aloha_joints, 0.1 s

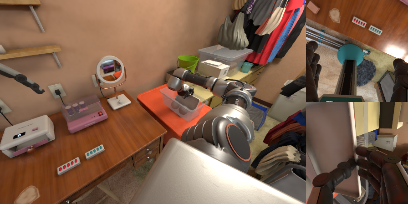R joints -54 74 53 90 -150 95 -84, 281 -860 97, -27 -74 -62, -21 -59 78, 0, tips 0 -9 145, 23 6 145, 0 7 145, -23 7 146. L joints 126 -3 -109 51 -49 98 -39, 547 -66 413, 0 0 -100, 0 -100 0, 126, tips 0 76 145, 23 -74 147, 0 -74 147, -23 -74 147. Torso joints 631. Base. Camera 97 -73 594, 43 -67 -61, -84 -54 0
[2.205, -0.052, -1.905, 0.897, -0.860, 1.712, -0.680, 1.00, 0.000, 0.076, 0.145, 0.023, -0.074, 0.147, 0.000, -0.074, 0.147, -0.023, -0.074, 0.147, -0.936, 1.300, 0.921, 1.568, -2.623, 1.653, -1.465, 0.00, 0.000, -0.009, 0.145, 0.023, 0.006, 0.145, 0.000, 0.007, 0.145, -0.023, 0.007, 0.146, 0.631, 0.000, 0.000, 0.000]

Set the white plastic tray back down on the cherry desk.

[2.205, -0.051, -1.905, 0.899, -0.860, 1.711, -0.680, 1.00, 0.000, 0.076, 0.145, 0.023, -0.074, 0.147, 0.000, -0.074, 0.147, -0.023, -0.074, 0.147, -0.938, 1.298, 0.935, 1.576, -2.629, 1.664, -1.472, 0.00, 0.000, 0.014, 0.131, 0.023, -0.005, 0.140, 0.000, -0.005, 0.140, -0.023, -0.003, 0.141, 0.631, 0.000, 0.000, 0.000]
